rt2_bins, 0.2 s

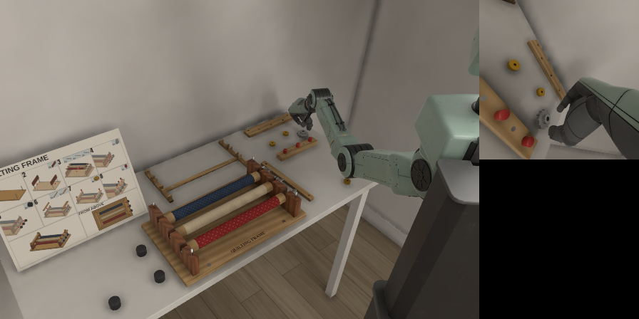R 875 204 886, 31 -32 -89, 71 71 -1, 20, tips 19 29 149, 20 84 150, 8 52 89, -13 49 80. Base. Camera -602 395 1871, 77 4 -63, 8 -100 4

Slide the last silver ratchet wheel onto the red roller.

0 135 127 126 122 123 129 211 128 128 128 128 128 128 128 128 128 128 128 128 128 128 128
